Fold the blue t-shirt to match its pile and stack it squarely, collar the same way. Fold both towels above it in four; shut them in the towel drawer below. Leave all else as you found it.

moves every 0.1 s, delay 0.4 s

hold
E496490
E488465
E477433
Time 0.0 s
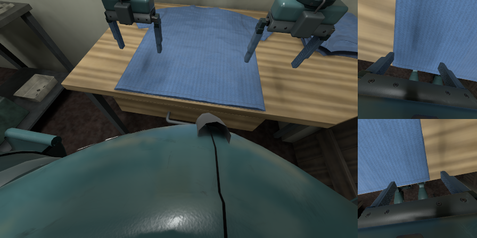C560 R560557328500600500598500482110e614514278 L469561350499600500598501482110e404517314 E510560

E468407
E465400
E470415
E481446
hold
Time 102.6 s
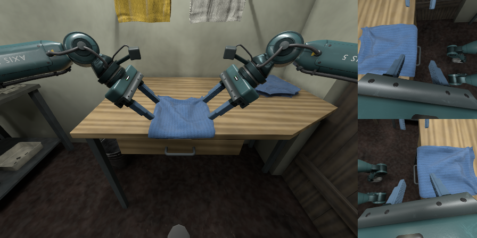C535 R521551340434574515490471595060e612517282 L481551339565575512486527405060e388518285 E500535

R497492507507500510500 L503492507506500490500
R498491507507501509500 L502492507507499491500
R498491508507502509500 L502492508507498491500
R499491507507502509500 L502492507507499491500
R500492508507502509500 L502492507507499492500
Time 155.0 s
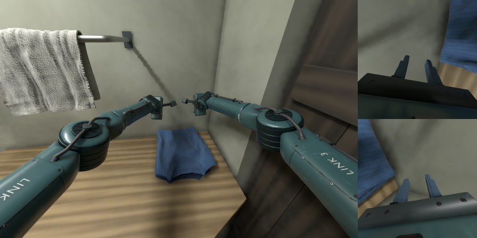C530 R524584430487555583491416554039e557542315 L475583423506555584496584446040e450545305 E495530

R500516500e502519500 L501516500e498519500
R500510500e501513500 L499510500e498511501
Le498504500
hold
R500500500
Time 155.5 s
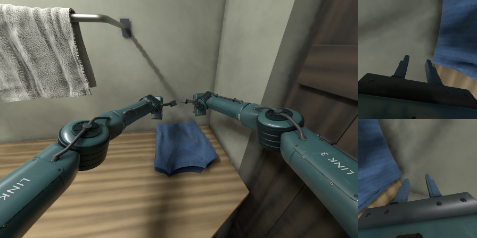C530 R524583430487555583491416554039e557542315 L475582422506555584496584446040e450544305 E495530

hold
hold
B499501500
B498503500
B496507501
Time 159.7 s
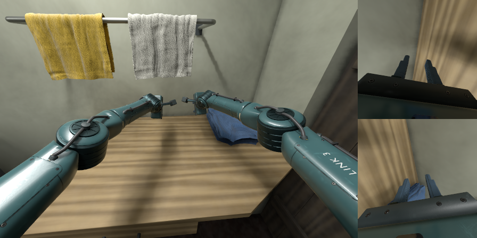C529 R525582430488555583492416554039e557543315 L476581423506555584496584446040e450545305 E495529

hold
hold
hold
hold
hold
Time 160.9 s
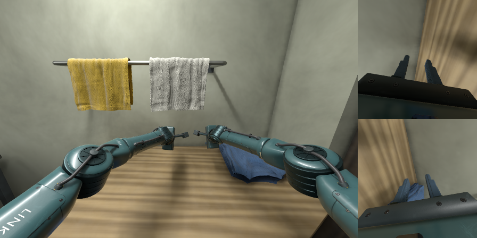C518 R541585424496550587496413550039e569545308 L491584422512550586492587451040e449544309 E500518

R487489478516501502500 L484488482516497499500
R488488479517502501500 L484489481516497499503
R487489478516502501500 L483489481516496499500
R487489478516502501500 L483489481516496499503
R492487483517501501500e499510500 L488487486517497499500
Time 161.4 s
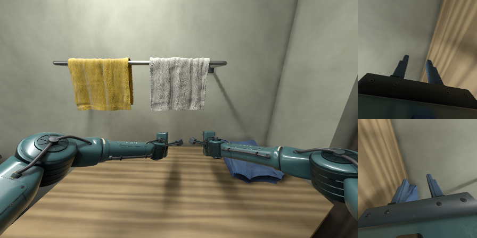C518 R535581414498528596498404528045e581546305 L482580413507527596497596473043e431539308 E500518

R496484491518500500503 L495483492518499499500
R499481496518500500500 L500481496518500500500
R500481497518500500500 L500481496518500500500
R500481496518500500500 L500481496518500500500
R500481495518500500500 L500482496518500500503e508506502
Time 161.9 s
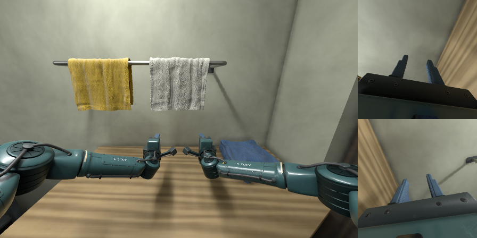C518 R529575403501499600500400499045e584554304 L474574403501499600500600501046e420543306 E500518

R500481495518500500500 L501481495518500500500
R500482495518500500500e490504503 L501481495518500500500
R500482495518500500500 L500482495518500500500
R500481495518500501500 L500482494518500501500
R501482494518500501500 L500482494518500501500
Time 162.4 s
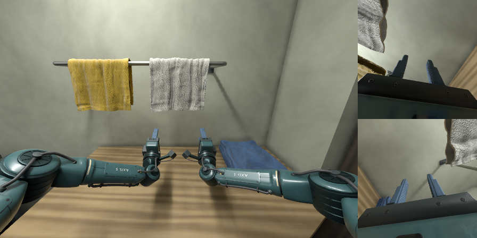C518 R528565401500467594500406467048e582558304 L473565401500467594501594533049e423547307 E500518

R500482494517500500500 L500483494517500500500e511515502
R500488496512500500500 L500488495512500500500e507512501
R500495498506500500500 L500495497506500500500e503507500
R500499499
hold
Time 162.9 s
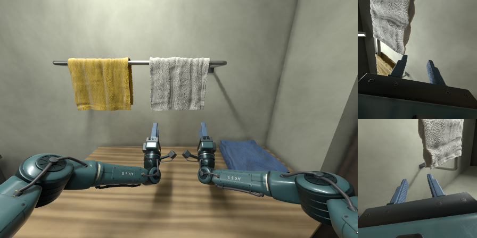C518 R528555398501438578500422438048e576561305 L473554398501438578500578562049e428552308 E500518

hold
hold
R497490504502500500496 L500491504502500500495
R493479507504501500491 L500482508504500500490
R491474509506501500500 L501477510505499499500
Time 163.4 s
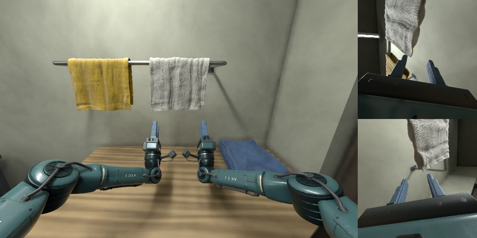C518 R528552397500429571500429429048e573562306 L474551397501429570500570571049e430555308 E500518

R492476509506500500500 L501478509505499499500
R496479509 L501481509504500500500
R499482509502500500497 L500484510502500501497
R500485510 L500486510501500500500
R500487510501500500495 L500486510501500500495
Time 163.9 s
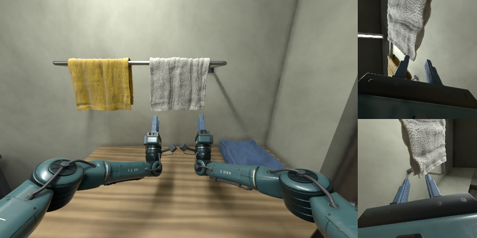C518 R526544400501425566499434425039e569560307 L474544400500425566500566575039e432554309 E500518

R499490506 L500489506
R500493502500500500494 L500493502500500500494
R500495501 L500495500
R500495501500500500495 L500495501500500500495
R500495500 L499495501
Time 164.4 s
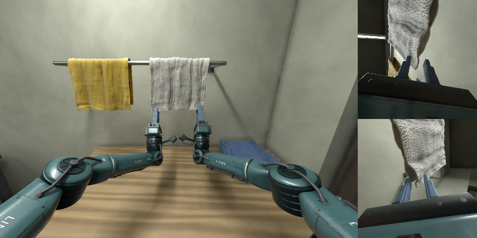C518 R525535405501422563500437422031e562558308 L474536405500423563500563577031e437553309 E500518

R500495500500500500494 L500496500500500500495
R501496500 L500496500
R500497500500500500495 L500497500500500500495
R500498500 L500498500
R500498500500500500495 L500498500500500500497
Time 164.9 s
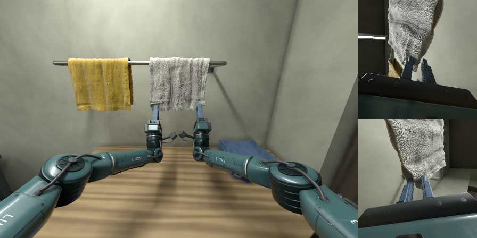C518 R525532405500422563500437422016e562556308 L474533405500423563500563577016e437552309 E500518

R500497500 L500497500
L500497500
hold
R500500500
R500500500500500500497 L500500500500500500497
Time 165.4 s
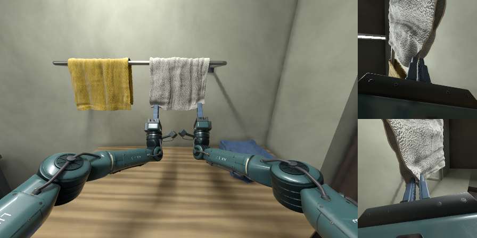C518 R525531405501423563500437423009e563555308 L474531405500423563500563577005e437551309 E500518

hold
hold
hold
hold
hold
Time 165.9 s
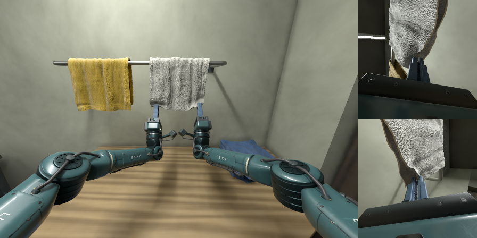C518 R525530405501423563500437423005e563555308 L474531405500423563500563577003e437551309 E500518

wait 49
L500502502500500500510
L500503503500500500516
L501503504
L500502504501500500512
L500503504
L500504503500501500510
L500503503
L500502503
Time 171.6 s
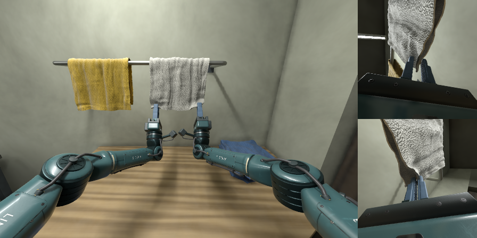C518 R525530405501423563500437423005e563555308 L474532406500423563500563577019e438552309 E500518

hold
L500501501
hold
hold
hold
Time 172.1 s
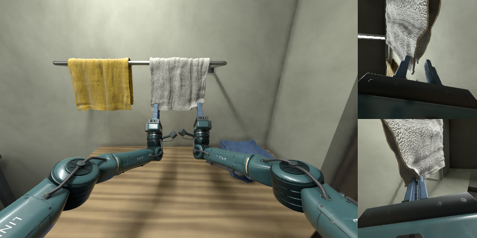C518 R525530405501422563500437422005e563555309 L474533408500422563501563578037e442554309 E500518

hold
hold
hold
hold
hold
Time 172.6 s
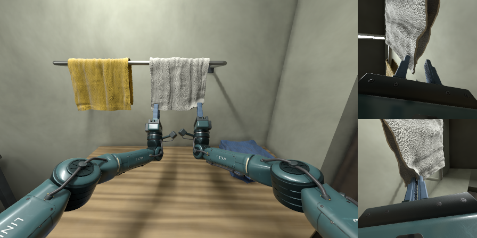C518 R525530405501422563500437422005e563555308 L474533408500422563501563578037e442555309 E500518

hold
hold
hold
L501500500500499500497
L502499500
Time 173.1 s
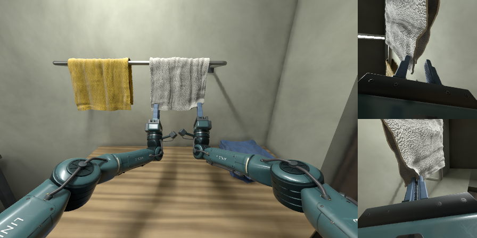C518 R525530405501422563500437422005e563555308 L474533408500422563501563578037e442555309 E500518

L503499500500500501496
L502499500500500501489
L501499499
L500498498500500500494
L499497497
L500497497500500500493
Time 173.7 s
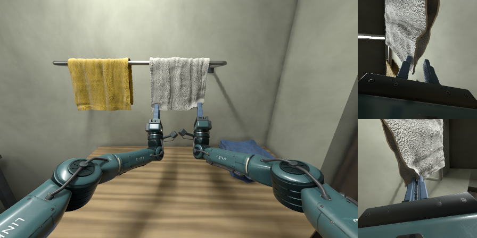C518 R525530405501422563500437422005e563555308 L475533408500422563500563578030e443555309 E500518

L501498497500500500494
L500498498500500500497
L499497498
L500497497
hold
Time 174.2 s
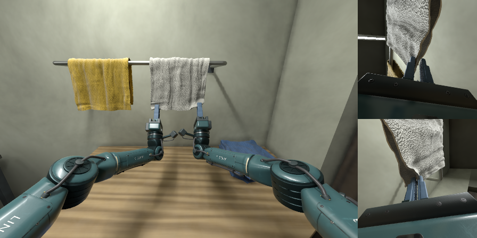C518 R525530405501422563500437422005e563555308 L475532407501422563500563578010e441553309 E500518

hold
hold
L500500500500500500497
hold
hold
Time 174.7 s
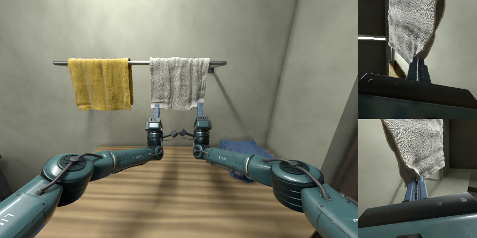C518 R525530405501422563500437422005e563555309 L475531406501422563500563578005e439552309 E500518

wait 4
L500500499
Le502496501
hold
hold
hold
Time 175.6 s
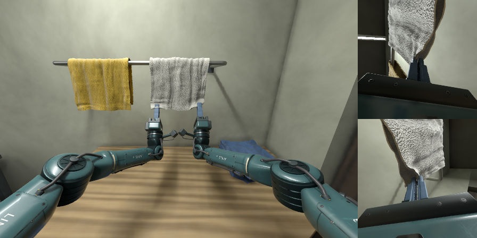C518 R525530405501422563500437422005e563555308 L475531406501422563500563578003e438551309 E500518

hold
hold
L501500501
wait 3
R502498492495500500500e522488497 L499498491495500499500
R503496483490500499500 L498496481490500499500
